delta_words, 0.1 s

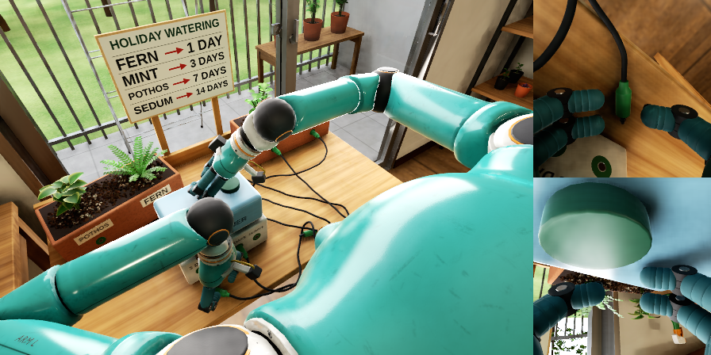R -155 446 447, -69 72 9, -14 -2 -99, 26, tips 0 -22 129, 12 21 130, -12 21 130. L -107 589 280, -6 100 2, -36 0 -93, 27, tips 0 23 129, 12 -21 130, -12 -21 130. Base. Camera 616, -2 70 72, 100 2 0

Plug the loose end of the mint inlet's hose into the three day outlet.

R left 1 down 7 tipaway 0 open 4t500499500i500508504m500500500 L left 3 down 9 ccw 1 close 2t500498499i500501500m500502500 B500500500
